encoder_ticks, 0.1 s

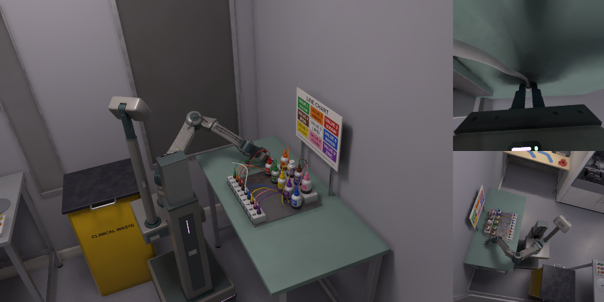R joints 47 60 -69 106 117 49 93, 43 -653 16, 6 -71 -71, 100 8 0, 13. Torso joints 427. Base. Camera -1606 340 1295, 78 -33 -53, -44 -89 -9
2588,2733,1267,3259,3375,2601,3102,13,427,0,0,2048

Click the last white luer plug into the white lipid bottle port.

2584,2729,1263,3256,3352,2597,3114,0,427,0,0,2048
